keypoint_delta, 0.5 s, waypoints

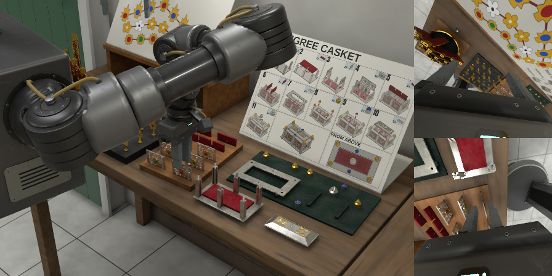R -54 723 1076, 0 100 0, -58 0 -82, 24. L -221 501 1483, 0 100 0, 98 0 -20, 110. Base. Camera 788, 0 52 85, 100 -1 0

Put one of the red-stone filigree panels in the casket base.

R499509500501500501501500501 L500500500 B500500500
